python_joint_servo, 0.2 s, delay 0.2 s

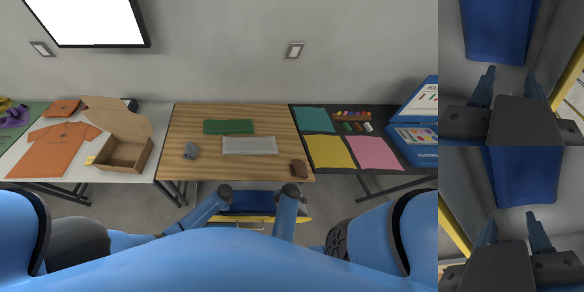R joints 25 -19 107 -5 -87 -115, 293 -337 730, -1 -9 -100, 100 0 -1, 48. L joints -49 -5 96 0 -91 -42, 291 -25 728, 0 1 -100, -100 1 0, 48. Torso joints 688. Base. Head 0 56. Camera 101 0 1601, 56 0 -83, 0 -100 0
right.servo_j([0.442, -0.324, 1.876, -0.086, -1.518, -2.010])
right.gripper.move(0.048)
left.servo_j([-0.852, -0.091, 1.667, -0.001, -1.582, -0.725])
left.gripper.move(0.048)
torso.move(0.688)
base.move(0.000, 0.000, 0.000)
head.move(0.001, 0.977)

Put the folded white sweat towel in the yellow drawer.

right.servo_j([0.432, -0.332, 1.896, -0.091, -1.519, -2.000])
left.servo_j([-0.856, -0.096, 1.691, -0.009, -1.594, -0.720])
